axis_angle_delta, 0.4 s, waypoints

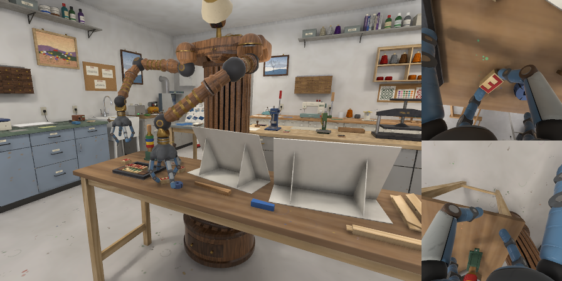R 392 -611 907, 0 1 -100, -86 51 0, 58, tips 0 -39 179, 147 0 157, 0 39 179, -146 0 157. L 679 15 825, 0 0 -100, -82 57 0, 46, tips 0 32 179, 136 0 165, 0 -34 179, -136 0 165. Base. Camera 1493 707 1236, -87 -46 -20, -47 88 0

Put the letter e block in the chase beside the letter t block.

right position: 0.0 0.0 0.0; gripper: 5.8; index: 0.0 0.0 0.0; middle: 0.0 0.0 0.0; ring: -0.1 0.0 0.0
left position: -0.5 -1.0 4.5; rotation: 0.00 0.00 -1.00 5.9; gripper: 3.1; thumb: 0.0 -0.3 -0.1; index: 0.0 0.0 0.0; middle: 0.0 0.5 -0.2; ring: 0.1 0.0 0.0
base: 0.0 0.0 0.0
